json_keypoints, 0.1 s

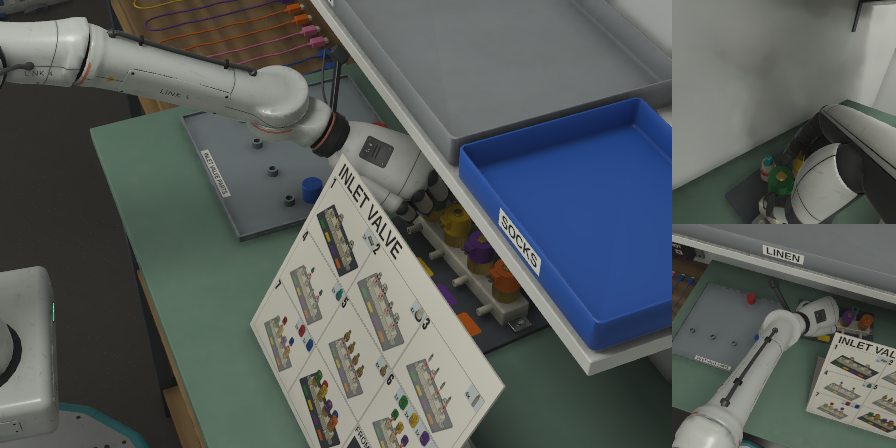R 787 21 89, 49 26 -83, 64 -76 14, 24, tips 23 34 176, 23 98 178, 9 63 93, -14 60 82, -31 58 74. Base. Camera 407 -1131 1130, 14 72 -68, 98 -22 -3
{"arm": {"points": [727.7, -10.2, 189.2, 772.5, 37.8, 86.3, 800.8, 4.1, 92.5], "thumb": [22.7, 34.3, 176.3], "index": [22.7, 97.6, 178.2], "middle": [9.5, 62.6, 93.3], "ring": [-14.3, 60.0, 82.1], "little": [-31.0, 58.4, 74.4]}, "base": [0.0, 0.0, 0.000]}

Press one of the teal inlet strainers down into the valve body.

{"arm": {"points": [739.4, 2.2, 193.5, 780.1, 45.5, 86.6, 810.0, 9.9, 94.0], "thumb": [22.1, 32.4, 176.3], "index": [22.0, 99.9, 178.2], "middle": [9.0, 61.6, 102.3], "ring": [-13.8, 56.9, 88.9], "little": [-30.6, 56.6, 80.7]}, "base": [0.0, -0.1, 0.000]}
